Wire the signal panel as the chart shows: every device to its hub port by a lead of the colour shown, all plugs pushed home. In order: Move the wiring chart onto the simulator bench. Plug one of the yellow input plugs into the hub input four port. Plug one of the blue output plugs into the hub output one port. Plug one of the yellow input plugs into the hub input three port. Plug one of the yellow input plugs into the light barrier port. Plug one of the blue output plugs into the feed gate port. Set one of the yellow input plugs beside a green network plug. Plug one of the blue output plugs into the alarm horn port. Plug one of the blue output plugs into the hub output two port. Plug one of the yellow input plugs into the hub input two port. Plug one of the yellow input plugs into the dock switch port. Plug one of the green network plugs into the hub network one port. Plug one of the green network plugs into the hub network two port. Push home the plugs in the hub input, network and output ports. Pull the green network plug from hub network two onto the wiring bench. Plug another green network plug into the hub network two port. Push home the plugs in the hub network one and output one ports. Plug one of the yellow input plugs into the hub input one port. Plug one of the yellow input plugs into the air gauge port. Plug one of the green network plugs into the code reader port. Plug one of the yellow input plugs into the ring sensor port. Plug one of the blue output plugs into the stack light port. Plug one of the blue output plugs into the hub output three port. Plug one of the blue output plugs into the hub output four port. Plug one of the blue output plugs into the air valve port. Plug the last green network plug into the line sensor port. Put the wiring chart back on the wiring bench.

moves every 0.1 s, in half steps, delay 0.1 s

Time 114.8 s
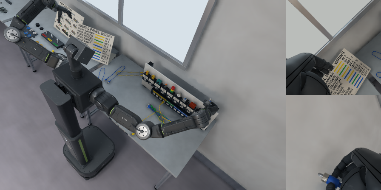C552 R616703400506530595596525486002t515528590i515548592m505538553r491536547l482535543e530726363 L384700560500600500433500425081t513510603i518411604m503410605r489410602l476412586e326694496

R451568466492502509500e475576474
R457552466494502508500e469548468
R468532472
R481514485497500503500
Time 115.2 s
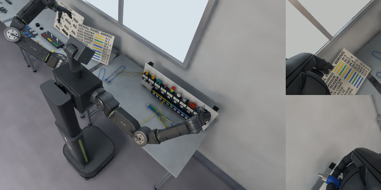C552 R610713395506534594594529484002t515528590i515548592m505538553r491536547l482535543e527740361 L384700560500600500434500425081t513510603i518411604m503410605r489410602l476412586e326694496

Rt501510496i502490494
Rt500507497i501493496
Rt500505498i501494497
hold
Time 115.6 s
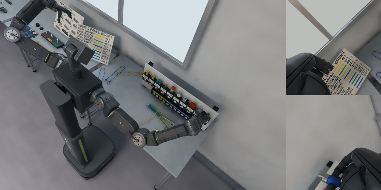C552 R609715394505535594594529484003t514528590i515549592m505538553r491536547l482535543e526741359 L384700560500600500433500425081t513510603i518411604m503410605r489410602l476412586e326694496

R497498500
hold
R492504497498500501500
R472532480497500505500e473520476
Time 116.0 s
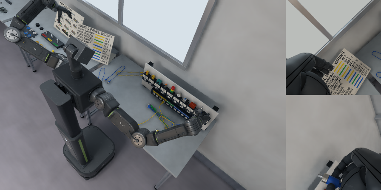C552 R609715394505535594594529484003t514527591i515548592m505538553r491536547l482535543e526741359 L383700560500600500433500425081t513510603i518411604m503410605r489410602l476412586e326694496

R447562461492502509500e448538456
R427586444491504514500e420546437
R417596439489504515500t501508497i502493496e408548435
R412602452488504516500t501509496i502492495e398542435
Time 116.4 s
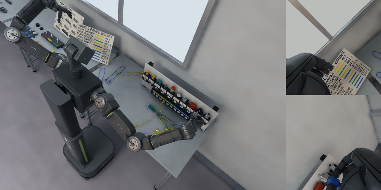C552 R602724389505538592592533481003t514527591i515548592m505538553r491536547l482535543e520745354 L384700560500600500433500425081t513510603i518411604m503410605r489410602l476412586e326694496

R412608476489504518500t501510496i502491495e399542445
R416610510489504518500t501511495i501490494e406542457
R422610542489504518500t502512495i501489494e417540469
R426608565490502519500t503512494i501488493
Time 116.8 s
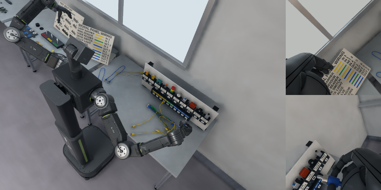C552 R589740385504544590589540477002t513528590i516548591m505538553r491536547l482535543e505752345 L383700560500600500434500425081t513510603i518411604m503410605r489410602l476412586e326694496

R433608578490502519500
R441608584490504519500e459534496
R455612591490504519500
R474614595492506521500
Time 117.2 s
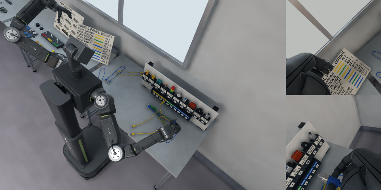C552 R580757396502549587584547472002t514528590i515548591m505538553r491536547l482535543e495758343 L383700560500600500433500425081t513510603i518411604m503410605r489410602l476412586e326694496

R497616596492506521500
R514618597492506521500e544516525
R526618597493506519500e560516535
R532618597493506519500
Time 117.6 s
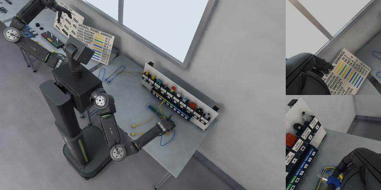C552 R579775411499552585577554467002t514528590i515548591m505538553r491536547l482535543e496760344 L383700560500600500433500425081t513510603i518411604m503410605r489410602l476412586e326694496

R535618597492508518500
R535616597490508519500
R535614594492508518500
R533604586492508518500
